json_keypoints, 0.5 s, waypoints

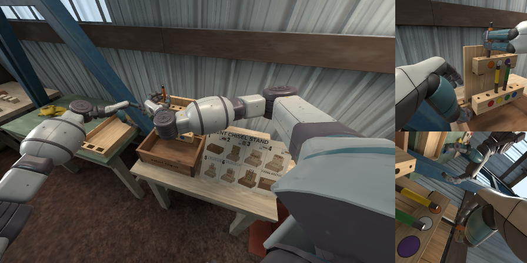R 735 -221 389, 70 -72 1, 72 70 2, 21, tips 21 37 153, 30 78 154, 5 78 155. L 810 -77 259, -30 -56 -77, -53 77 -36, 69, tips 21 -13 153, 30 -102 154, 6 -103 154. Base. Head -32 44. Camera 122 -44 734, 61 -38 -69, -53 -85 0
{"right": {"points": [651.4, -134.7, 388.1, 720.3, -235.0, 388.8, 749.4, -206.7, 389.6], "thumb": [21.4, 37.3, 152.9], "index": [30.2, 78.2, 154.5], "middle": [5.5, 78.4, 154.6]}, "left": {"points": [845.1, -10.0, 351.7, 786.0, -43.0, 243.1, 833.1, -111.7, 274.8], "thumb": [21.4, -13.0, 153.2], "index": [30.4, -102.2, 154.4], "middle": [5.5, -102.7, 154.2]}, "base": [0.0, 0.0, 0.000], "head": [-0.560, 0.766]}

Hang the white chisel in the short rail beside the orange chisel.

{"right": {"points": [647.5, -137.1, 388.4, 716.3, -237.5, 388.8, 745.7, -209.0, 389.9], "thumb": [21.4, 36.3, 153.8], "middle": [5.5, 78.7, 154.6]}, "left": {"points": [845.1, -10.1, 351.6, 785.8, -42.7, 242.8, 833.3, -112.0, 274.9], "thumb": [21.2, -12.7, 153.2], "index": [30.3, -102.3, 154.4], "middle": [5.6, -103.3, 154.3]}, "base": [0.3, 0.3, 0.000]}
